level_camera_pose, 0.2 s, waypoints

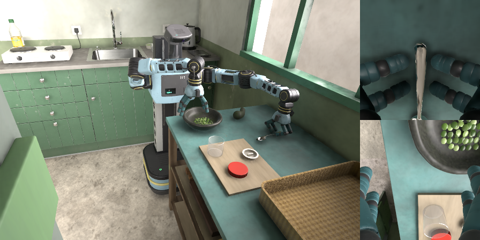R 74 491 951, 0 100 0, 95 0 30, 112, tips 19 -66 131, 19 66 131, -19 66 131, -19 -66 131. L 519 638 971, -7 100 -5, 52 0 -85, 21, tips 19 19 109, 19 -19 109, -19 -19 109, -19 19 109. Base. Camera 633, 1 50 87, 100 -2 0
R519623488500600500595500530112t500500500i500500500m500500500r500500500 L630660493493600495552500415021t500500500i500500500m500500500r500500500 B500500500

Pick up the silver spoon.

L630660493492600496552500414005t500491500i500508500m500509500r500491500
